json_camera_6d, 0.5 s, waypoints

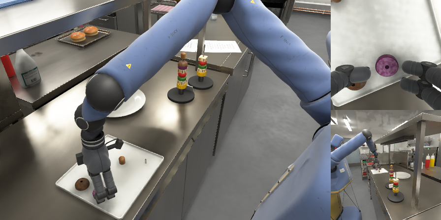R -204 238 763, -6 84 53, 53 48 -70, 46, tips 0 -35 159, 15 34 160, -15 34 160. Base. Camera 1552, 1 -81 -59
{"arm": {"position": [-0.204, 0.238, 0.763], "rotation": [0.844, -0.239, 0.480, 0.532, 0.479, -0.698], "gripper": 0.046, "thumb": [0.000, -0.035, 0.159], "index": [0.015, 0.034, 0.160], "middle": [-0.015, 0.034, 0.160]}, "base": [0.000, 0.000, 0.000]}

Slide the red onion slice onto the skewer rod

{"arm": {"position": [-0.205, 0.258, 0.776], "rotation": [0.845, -0.240, 0.478, 0.531, 0.478, -0.700], "gripper": 0.046, "thumb": [0.000, -0.036, 0.159], "index": [0.015, 0.033, 0.160], "middle": [-0.015, 0.034, 0.160]}, "base": [0.000, 0.000, 0.000]}
